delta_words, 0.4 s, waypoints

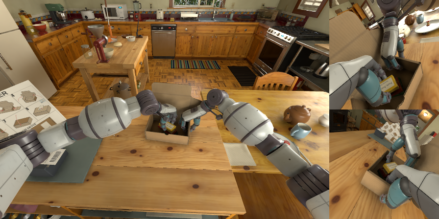R 140 620 531, 0 100 -1, -99 0 11, 3, tips 21 47 152, 29 71 154, 5 70 151. L 21 577 532, 2 100 2, -62 2 -78, 40, tips 21 -24 153, 30 -84 154, 6 -84 154. Base. Head 9 41. Camera 647, 0 66 75, 100 0 0

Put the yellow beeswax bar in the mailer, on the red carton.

R up 1 tipaway 0 close 3t501521492i500484494m502488494 L down 23 tipaway 1 close 14t501482497i500511497m500506498 B500500500 E501500
